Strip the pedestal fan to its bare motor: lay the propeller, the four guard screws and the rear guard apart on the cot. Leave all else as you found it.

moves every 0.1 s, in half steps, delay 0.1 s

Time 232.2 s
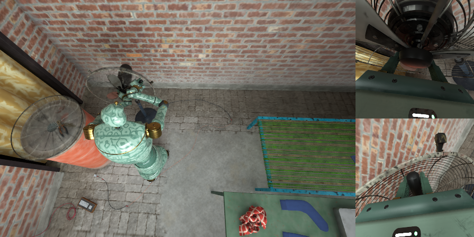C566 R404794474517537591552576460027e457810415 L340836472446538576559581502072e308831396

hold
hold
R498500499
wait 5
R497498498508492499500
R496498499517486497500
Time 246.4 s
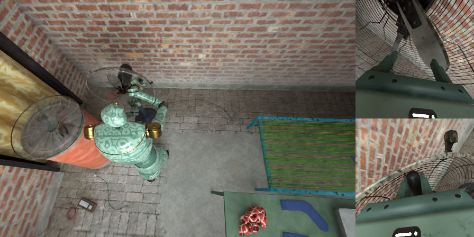C566 R403794478511539592555575462026e456812414 L376857464488535593588460526088e318845382

L530518500513496465500
L530518500513496465500
L530518500513496465500
L530518500515496466500
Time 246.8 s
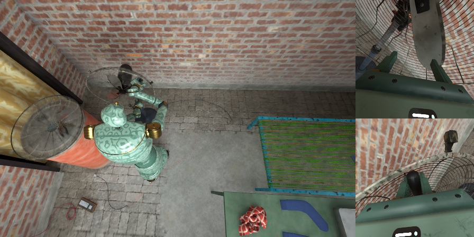C566 R403794478511539592555575462026e456812414 L382861464493528596575439524088e321846380

L530516500515498466500
L528516498513498465500
L528516498514496463500
L524508498514496463500
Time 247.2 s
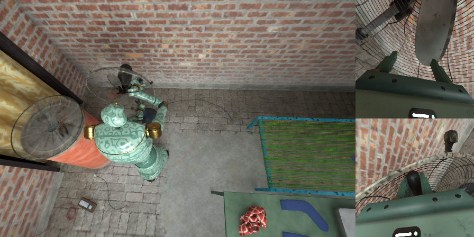C566 R403794478511539592555575462026e456812414 L389865464497518598553417517088e328848377

L517494497513496465500
L507476498509502467500e492500501
L498456496504514471500
L489438495499524474500
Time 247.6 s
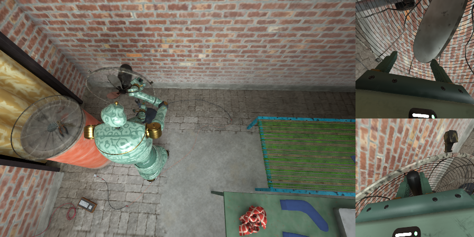C566 R403794478511539592555575462026e456812414 L393864464500510599533406510088e329848376

L479418492498528476500
L474406491499528474500
L473402490497526473500e414470519
L473402490496526475500
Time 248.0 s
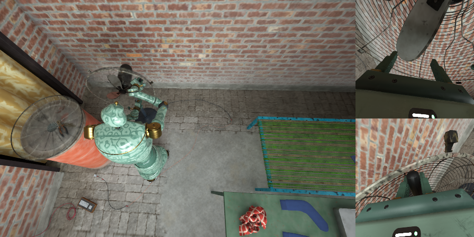C566 R403794478511538592555575462026e456812414 L389847462521509597516401506088e312846378

L471398492498528476500
L471400492499528474500
L470398490499526474500
L470400490499526474500e429440520
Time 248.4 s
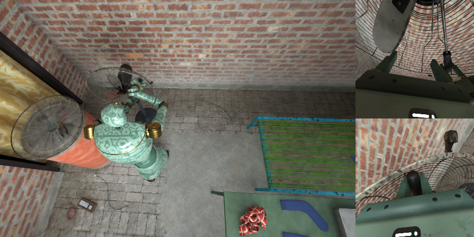C566 R403794478511539592555575462026e456812414 L383825459542506591498400507088e295837383

L473402493497526473500
L481414499498524476500
L495436511499518484500
L510460524500510493500
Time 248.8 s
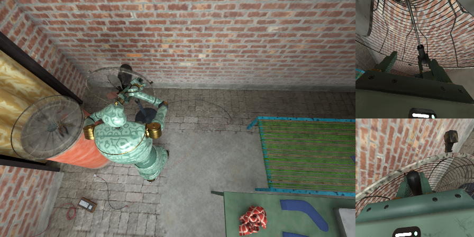C566 R403794478511538592555575462026e456812414 L378803458560497580480403511088e281823388

L523480536
L525494530
L514500515
hold
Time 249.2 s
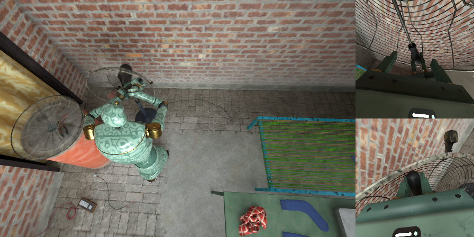C566 R403794478511539592555575462026e456812414 L382799464562496578478403512088e285822393

hold
hold
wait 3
L497500500
hold
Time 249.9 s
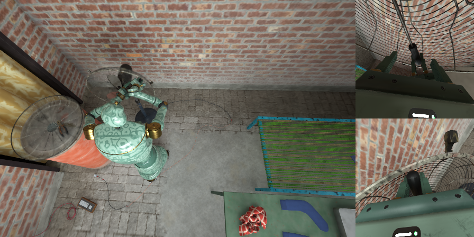C566 R403794478511539592555575462026e456812414 L382799464562496578479403512088e285822393

L497500500
hold
hold
L511498513500500500464
L521498525
